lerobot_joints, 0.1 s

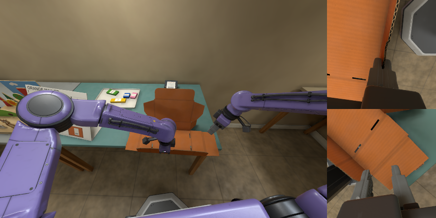R joints 166 44 -5 121 -21 -54 -16, 416 -306 142, 3 28 -96, 64 -74 -19, 33. L joints 112 6 62 107 -58 -71 12, 371 -46 64, 5 0 -100, -98 19 -5, 3. Torso joints 681. Base. Camera 129 -10 638, 68 -8 -72, -12 -99 0
{"right_j1.pos": 166.5, "right_j2.pos": 43.5, "right_j3.pos": -4.6, "right_j4.pos": 121.2, "right_j5.pos": -21.1, "right_j6.pos": -53.8, "right_j7.pos": -15.7, "right_grip.pos": 35, "left_j1.pos": 111.9, "left_j2.pos": 5.6, "left_j3.pos": 61.8, "left_j4.pos": 107.4, "left_j5.pos": -57.9, "left_j6.pos": -70.7, "left_j7.pos": 12.5, "left_grip.pos": 3, "t1.pos": 681.4, "forward.pos": 0.0, "left.pos": 0.0, "turn_left.pos": 0.0}

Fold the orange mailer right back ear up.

{"right_j1.pos": 163.2, "right_j2.pos": 31.5, "right_j3.pos": 6.4, "right_j4.pos": 134.1, "right_j5.pos": -34.2, "right_j6.pos": -41.3, "right_j7.pos": -14.0, "right_grip.pos": 35, "left_j1.pos": 111.6, "left_j2.pos": 5.8, "left_j3.pos": 61.8, "left_j4.pos": 107.3, "left_j5.pos": -57.5, "left_j6.pos": -70.8, "left_j7.pos": 12.0, "left_grip.pos": 1, "t1.pos": 681.0, "forward.pos": 0.0, "left.pos": 0.0, "turn_left.pos": 0.0}
